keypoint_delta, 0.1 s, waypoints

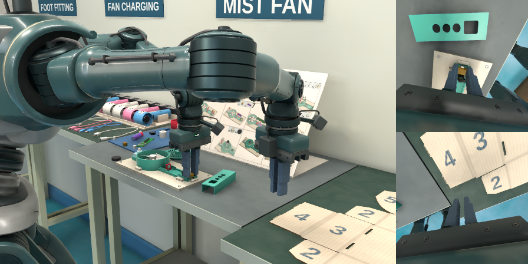R 165 354 827, 0 100 0, 52 0 -86, 10. L -21 421 1096, 0 100 0, -72 0 -70, 18. Base. Camera 452, 0 27 96, 100 0 0

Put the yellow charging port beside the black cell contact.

R500500500500500500500500500 L500501500493499493507499506 B500500500
